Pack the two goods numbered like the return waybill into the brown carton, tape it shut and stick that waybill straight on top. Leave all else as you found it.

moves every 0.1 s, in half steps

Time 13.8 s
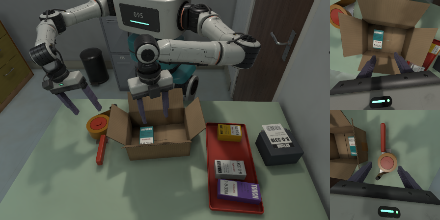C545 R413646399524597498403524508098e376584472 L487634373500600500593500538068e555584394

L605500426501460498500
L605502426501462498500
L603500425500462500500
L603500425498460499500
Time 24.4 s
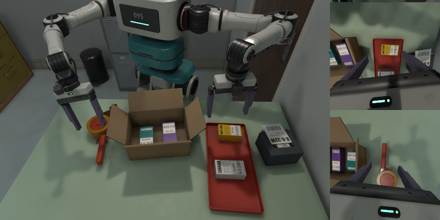C545 R419653383517595475402518502098e379588469 L552649389500600501600500506128e605587442

hold
hold
L500500500
R503500499 L496500499
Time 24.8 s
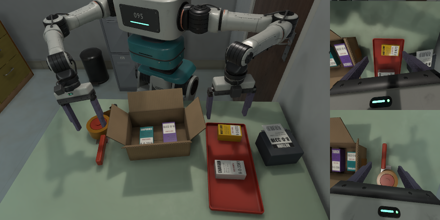C545 R419653382517595475402518502098e379588469 L551650389500600500600500506128e605587442

R519498501 L481496499
R538490502 L462490498
R549472503 L449474496
R557458503 L443458495
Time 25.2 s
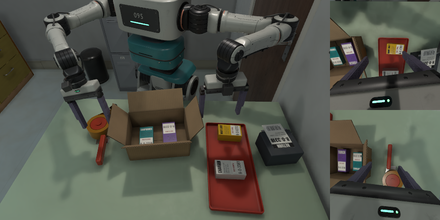C545 R427648383517595475402518502098e382586467 L543646389501600500600499506128e602587436

R563458504 L437458496
R567470505 L433468495
R573490504 L429490494
R579512506 L423514495
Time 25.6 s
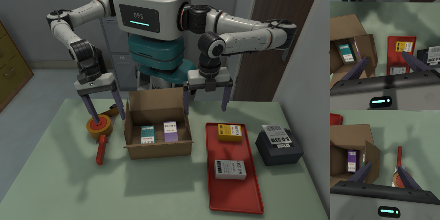C545 R442644384516595475402517502098e388582463 L528642388501600500600499507128e595587423

R574534505 L426536495
R564550506 L436550494
R548562504 L455560495
R531566504 L472564498
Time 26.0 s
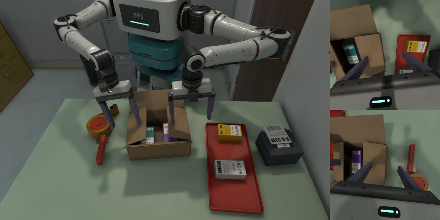C545 R454655384516595474402517502098e395586460 L516653387501600500600499506128e586588413

R515564503 L487562498
R506550502 L496548499
R500490500 L500488500
R497424501e498486499 L502426501e502480501
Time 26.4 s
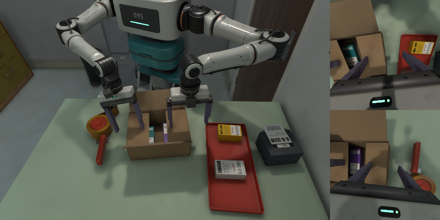C545 R455657384517595474402518502098e396590459 L515655387500600500600500506128e586590412

R494390501e498440503 L500396500e497476493
R490392500 L491396499e483478486
R462408495 L471414497e467480470
R429434494 L446432497
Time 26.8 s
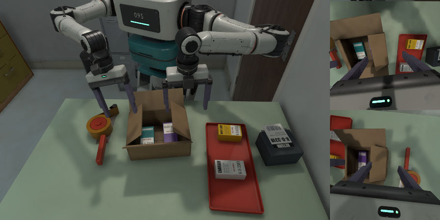C545 R450635384517595474402518502098e394578460 L511635387500600500600500506128e582585409

R400464494 L420456496
R388486493 L404476494
R385496491 L396488491
R385500491 L394494492
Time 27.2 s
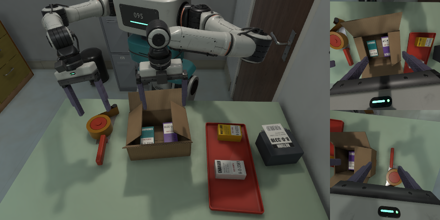C545 R426632383517595475402518502098e384577467 L490629385501600500600499507128e564582397

R384500492 L392498494
R392498494 L400498494
R435498496 L440498495e449486489
L481500499e487492498
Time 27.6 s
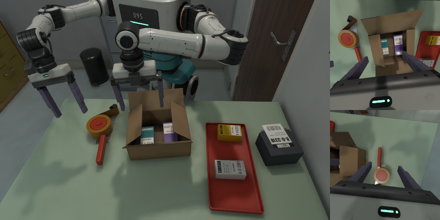C545 R407632382518595475402519502098e378579471 L473629385501600500600499506128e545579392

R503498499
hold
hold
hold
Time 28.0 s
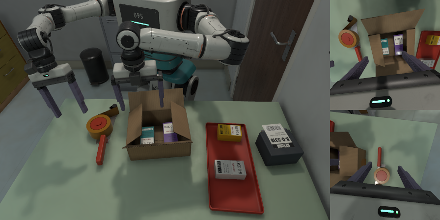C545 R407632382517595475402518502098e378578471 L473629385500600500600500506128e545579392

L501500498 B499500502
B499500508
B498500518
B497500528
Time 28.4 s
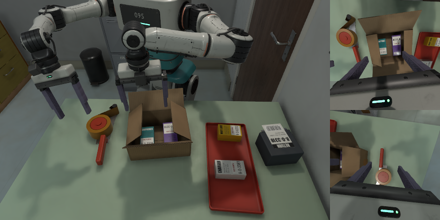C545 R413632379518595475402518498098e379578469 L478629385500600500599500510128e549579394

R503500499 B496500536
B495500544
R501500498 L502500501 B494500552
B493500559
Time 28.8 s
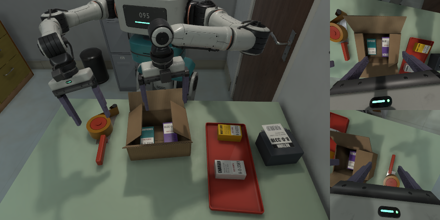C545 R433632372521595478403518484098e387578457 L497629387500600500597500524128e565579405

B492499565
B492499571
L502498501 B492499575
R503500499 B491500577
